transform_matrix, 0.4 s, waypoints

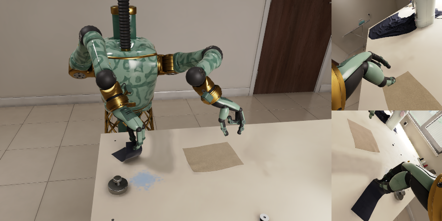R 490 13 59, 0 0 -100, 77 63 0, 0, tips 15 34 104, 18 45 104, 3 46 105. L 497 304 84, 32 8 -94, 11 -99 -5, 15, tips 11 -20 104, 18 -59 105, 5 -37 58. Camera 1127 -3 505, -87 14 -47, 15 99 2
right matrix: -0.634 0.773 0.001 0.490 0.773 0.634 0.000 0.013 0.000 0.001 -1.000 0.059; gripper: 0.000; thumb: 0.015 0.034 0.104; index: 0.018 0.045 0.104; middle: 0.003 0.046 0.105
left matrix: 0.942 0.109 0.319 0.497 0.088 -0.993 0.078 0.304 0.325 -0.045 -0.945 0.084; gripper: 0.015; thumb: 0.011 -0.020 0.104; index: 0.018 -0.059 0.105; middle: 0.005 -0.037 0.058

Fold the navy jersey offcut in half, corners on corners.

right matrix: -0.659 0.744 0.109 0.480 0.752 0.654 0.081 -0.004 -0.011 0.135 -0.991 0.050; thumb: 0.016 0.041 0.102; index: 0.017 0.040 0.103
left matrix: 0.942 0.109 0.319 0.497 0.089 -0.993 0.078 0.304 0.325 -0.045 -0.945 0.084; middle: 0.005 -0.037 0.057
